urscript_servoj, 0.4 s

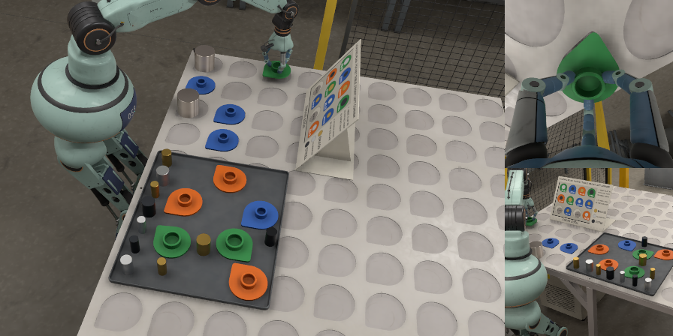R joints -36 66 51 -6 57 -73, 520 406 46, 0 0 -100, -37 93 0, 46, tips 0 -31 146, 26 15 146, -27 15 146. Torso joints 278. Base. Camera 596 -1283 1292, -5 67 -74, 98 16 7
servoj([-0.6354, 1.1507, 0.8847, -0.0970, 0.9980, -1.2706])
rq_move(173)
set_thumb([0.000, -0.031, 0.146])
set_index([0.026, 0.015, 0.146])
set_middle([-0.027, 0.015, 0.146])
set_torso([0.278])
set_base([0.000, 0.000, 0.0000])

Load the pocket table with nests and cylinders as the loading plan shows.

servoj([-0.6409, 1.1945, 0.8479, -0.1389, 0.9879, -1.2271])
rq_move(199)
set_thumb([0.000, -0.016, 0.141])
set_index([0.005, 0.004, 0.137])
set_middle([-0.007, 0.004, 0.138])
